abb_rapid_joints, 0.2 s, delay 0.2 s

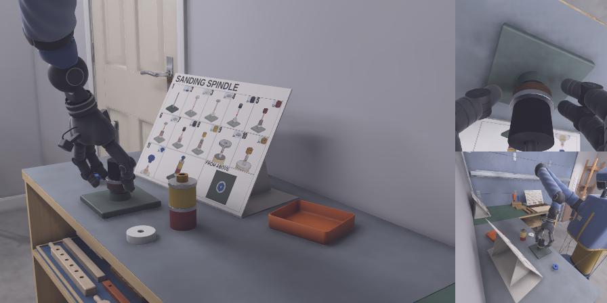R joints 125 15 -109 126 -55 0 71, 601 134 67, 28 25 -93, -66 75 0, 72, tips 0 -48 176, 15 46 178, -15 46 178. Torso joints 464. Base. Camera 592 -1005 425, 22 94 -26, 97 -23 1
MoveAbsJ [124.7,14.5,-109.5,126.4,-54.8,0.2,71.4], vmax, fine, tool0;
g_MoveTo 71.6;
Set_thumb [0.0,-48.0,176.2];
Set_index [15.2,46.3,177.9];
Set_middle [-15.2,46.1,177.9];
Set_torso [463.7];
Set_base [0.0,0.0,0.0];

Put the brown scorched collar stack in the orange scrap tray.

MoveAbsJ [123.6,13.4,-109.8,124.4,-54.6,-0.5,70.3], vmax, fine, tool0;
g_MoveTo 72.2;
Set_thumb [0.0,-48.2,176.2];
Set_index [15.2,47.2,177.9];
Set_middle [-15.2,47.0,177.9];
Set_base [0.0,-0.1,0.0];
